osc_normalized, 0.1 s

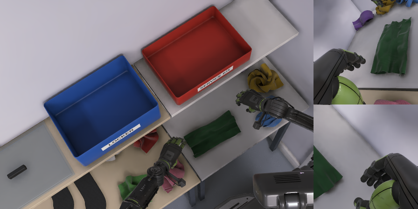R 468 -245 92, 18 4 -98, 95 25 18, 31, tips 15 24 124, 21 69 125, 4 70 125, -12 70 122, -28 73 109. L 456 117 88, 13 -22 -97, -48 84 -26, 96, tips 15 12 123, 21 -106 124, 4 -106 126, -12 -107 122, -28 -104 103. Base. Camera -11 321 1932, 36 -13 -92, -55 -83 -10

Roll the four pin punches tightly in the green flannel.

[0.006, 0.024, -0.007, 0.001, 0.015, -0.014, -0.17, 0.000, -0.075, 0.000, 0.000, 0.069, 0.000, 0.000, 0.075, 0.000, 0.000, 0.050, 0.000, 0.000, 0.069, 0.000, 0.010, -0.019, 0.000, 0.003, 0.015, 0.055, -0.61, 0.000, -0.048, -0.001, 0.000, 0.047, 0.000, 0.000, 0.036, 0.000, 0.000, 0.039, 0.005, -0.001, 0.014, 0.007, 0.000, 0.000, 0.000]
